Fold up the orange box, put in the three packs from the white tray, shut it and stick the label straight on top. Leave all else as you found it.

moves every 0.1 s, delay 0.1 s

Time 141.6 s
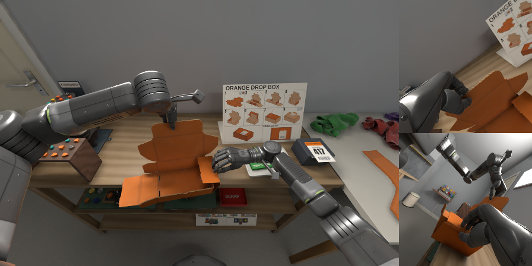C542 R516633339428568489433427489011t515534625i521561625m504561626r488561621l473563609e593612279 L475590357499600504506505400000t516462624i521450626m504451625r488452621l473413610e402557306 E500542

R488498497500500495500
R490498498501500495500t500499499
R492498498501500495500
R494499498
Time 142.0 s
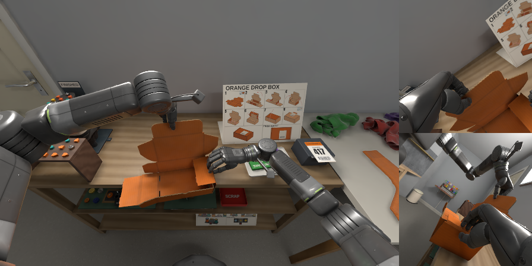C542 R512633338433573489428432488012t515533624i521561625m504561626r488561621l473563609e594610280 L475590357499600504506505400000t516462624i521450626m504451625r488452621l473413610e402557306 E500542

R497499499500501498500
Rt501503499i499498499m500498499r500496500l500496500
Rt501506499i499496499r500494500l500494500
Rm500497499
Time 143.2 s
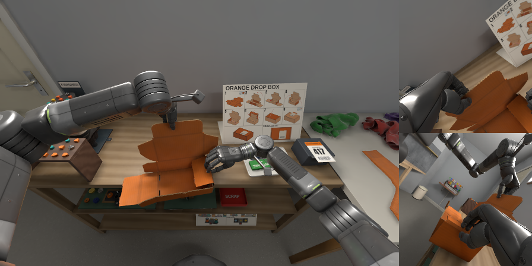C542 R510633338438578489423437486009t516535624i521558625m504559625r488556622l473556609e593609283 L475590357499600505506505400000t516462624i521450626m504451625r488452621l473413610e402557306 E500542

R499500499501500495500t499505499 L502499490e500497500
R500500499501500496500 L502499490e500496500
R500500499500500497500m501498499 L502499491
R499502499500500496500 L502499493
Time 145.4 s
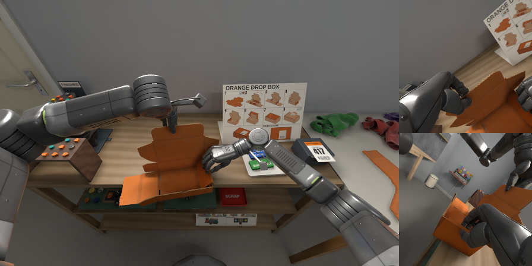C542 R509634339456589492412455482005t516539622i521560626m504560626r488559621l473556609e594604288 L476590352499600505506505400000t516462624i521450625m506451624r488452621l473413610e402556306 E500542

L500499501
Rt502517493i499487495 L500499502
hold
Rt502519492i499485495m501491497
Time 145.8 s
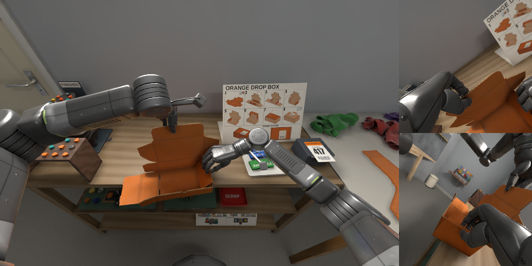C542 R509634339456589492412455482005t516540622i521560625m503560625r488559621l473556609e594604288 L476590353499600505506505400000t516462624i521450625m506451624r488452621l473413610e402556306 E500542

hold
Rt502521491i499484494m501491496r500497499
Rt502522490m500490496 Lm499508496r500504498
R500505498499501500500t503523489i499483493
R499500498499502502500t503524489
R500497498498502504500t503525488i499482493r501496499 Lm501506496r501505498
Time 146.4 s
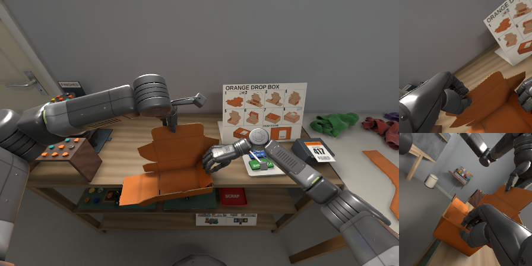C542 R509634339455589492413455483004t516540622i521559625m503560625r487559621l473556609e594604287 L476590353500600505506505400000t516462624i521450625m503451624r488453621l472413610e402556306 E500542

R501494499499501505500t503526487m501490496
R502494499499500504500t504529486i498482493m501489496l499498500
R501495499500500503500t504530485
R501498499t504532483i498481492m501489495l500498500
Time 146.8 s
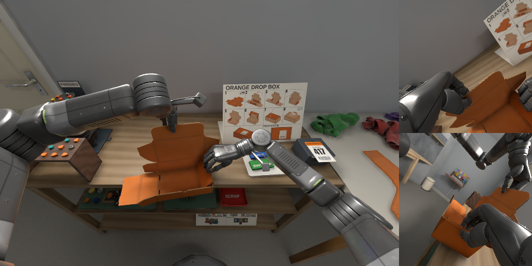C542 R510632338451587491415450485003t516539623i521557625m503558626r488557621l472555609e595605285 L476590353500600504506504400000t516463624i521450625m504451624r488453621l472413610e402556305 E500542

R501501499t504533482i499480491r500497499l500498500e501498500
R500503499500500499500t505534481i500479491m501488494
R500505499501500496500
R498506499501500493500t506535480i501478491m501487494
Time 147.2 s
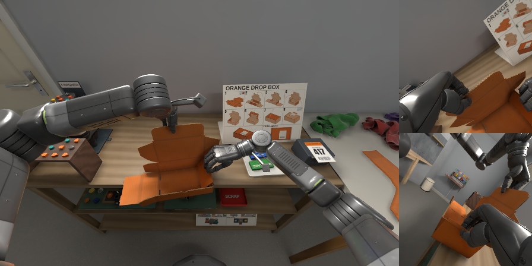C542 R510633338450586491415450484002t516540623i522557625m503558626r488557621l472553609e595605285 L476590353500600504506505400000t516462624i521450625m504451624r488453621l472413610e402556305 E500542

R498507499501500491500
R497510499502501488500
R497513498502501488500
R499513499501501491500i503477489r500496499 L500499500m501506497r501506497
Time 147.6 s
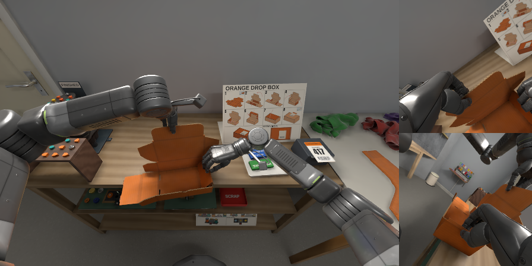C542 R509634339461592494410460483002t514540623i516557625m503558626r488557621l472553609e595603288 L476590353499600505506505400000t516463624i521450625m504451624r488453621l472413610e402556306 E500542

hold
hold
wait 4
R501509498t502519492i500488496m501493497r500498499 Lt501487495i499509496m500503498r501503498l500499500
R501506498499501497500t500501500i500499500m500499500r500499500 Lt500499500i500501500m500501500r500501500l500499500
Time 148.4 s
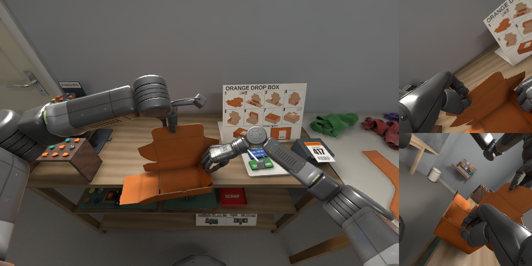C542 R509634339464593495408464483003t515540623i520557625m503558626r487557621l472553609e595602289 L476590353500600505506505400000t516463624i521450625m504451624r487453621l472413610e402556306 E500542

R500506499t500499500i500501500m500501500r500501500l500501500 L500499499t500501500i500499500m500499500r500499500
R500506499499501496500t500499500i500501500m500501500r500502500l500502500 L500499497t500501500i500498500m500498500r500498500l501499499
R500508500500500495500t500499500i500502500m500502500r500502500l500503500 L501499496t500501500i500497500m500497500r500497500l501498499
R500510500500500494500t500498500i500502500m500502500r500503500l500504500 L501499496t500501499i500492501m500497500r500496500l500497499
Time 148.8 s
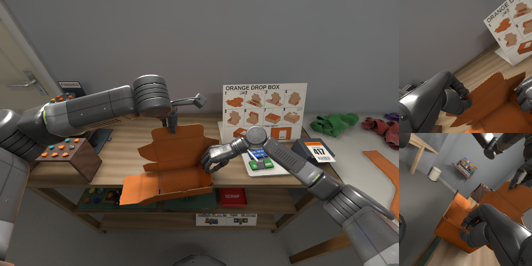C542 R509634339467594495407466484007t515538623i520560626m503560626r487559621l472554609e595601289 L476590352500600505506505400001t515466624i521450625m504450624r487452621l471412610e402556306 E500542

R498512501501500493500t500490500i500508499m500508499r500507500l500512500 L501500497t500507499i500484500m500488500r500490500l501493498
R498513501501500492500t500488501i500508499m501508499r501508500l500511500 L500500497t500508500i500482499m500489501r500486500l501494498
R496513501501500489500t500491501i500507499r501508500 L500499497t500505501i500490498m500491501r499488501l501496498
R495511500502500487500t500497501m501503500r500503500l500506500 Lt500500501i501497500r500492501l500497499
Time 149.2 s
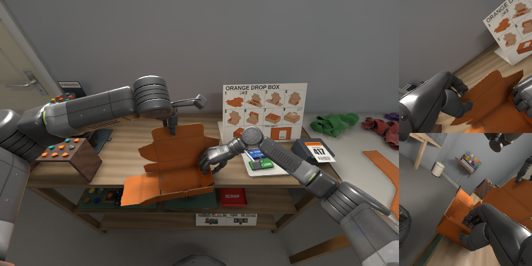C542 R509638339475597496405474483023t515529624i520567625m503567625r487566621l472564609e594600291 L476590351500600504506505400018t515472624i520438626m504439625r487443621l472407608e402556305 E500542

R494512500503500486500i501501500r500499500l500503500 Lt500497500i500502500l500498499
R494513499503500487500t500501500i501498500 Li500502500l500499500
R496512499502500489500m500499501 Ll501502501
R497509499501501491500i500498501m500498501 Ll501503501
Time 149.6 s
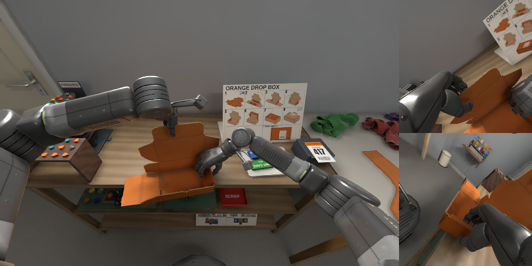C542 R507643340492600499402492483029t515526625i521570625m504570625r488568621l473569609e590598295 L476590351500600504506504400021t515471624i521435625m504436625r487435622l472406607e402556305 E500542

R499506499501501495500i500502501m500497500r500501500 Ll501503501
Rt501511497i499497499m500498499r500499500l500498500 Ll500501500
Rt502521494i499491497m500497498 Ll500504501
R500500499t502522493i499490497r500498500
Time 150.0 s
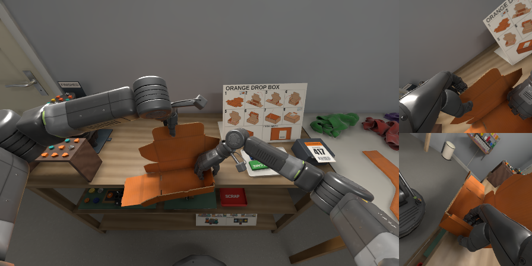C542 R507646340500600500401500484026t515527624i521569625m504568625r488568621l473569609e588598296 L476590351500600504506504400020t515471624i521436625m504436625r487435622l473411609e402556305 E500542

Rt501517495i500491498m500495499r500497499l500499500 Ll500505500
Rt501514496m500494499 Ll500501499
Rt501513496 Ll499500498
Rt500511497i500492498m500496499r500498500 L500499498l499499498
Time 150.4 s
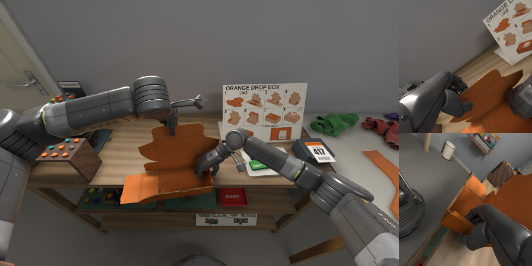C542 R507646339500600500401500484020t516532623i521568625m504568625r488567621l473567609e588598296 L476590351500600504506504400020t515471624i521436625m504436625r487435622l474421612e402556305 E500542

Rt500508498i500495499m500498499r500499500 Ll499501498
Rt500505499i500497500m500499500 Ll500502499
Rt499503499i500498499 Ll500504500
Rt499502499i500498499 Ll500504500
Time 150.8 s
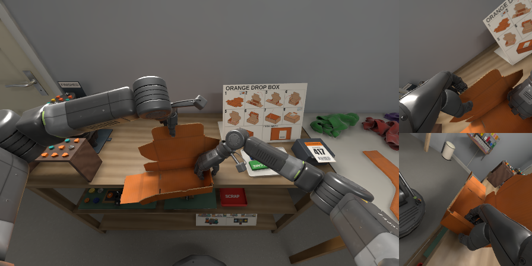C542 R507646339500600500401500484022t515531624i521568625m504568625r487567621l473567609e588598296 L476590351500600504506504400020t515471624i521436625m504436625r487435622l472421609e402556305 E500542

Rt499501500i500499500m500499500r500499500 Ll500504500
R501500500t500511497i500494499m500496499r500498500 Ll500504500
R503500500500501501500t502525491i499486496m500493497r500497499 Ll500504500
R504499500499501502500t504537483i499480493m500489496r501494498 Ll500504500
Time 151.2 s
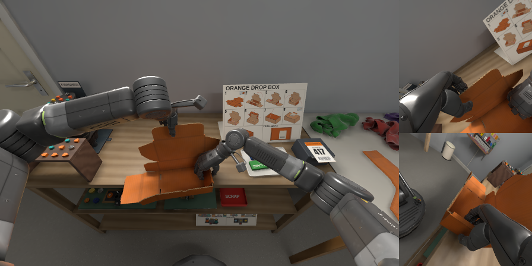C542 R507646340500600500401500484023t515530624i521568625m504568625r487567621l473567609e588598296 L476590351500600504506504400020t515471624i521436625m504436625r487435622l472426609e402556305 E500542

R504498500499501503500t504534484r501494498 Ll500505500
R504497500i500478493m500488496l500498500 Ll500504500
R503497500500500503500i500478492r500494498
R502496499t503530485i499478492
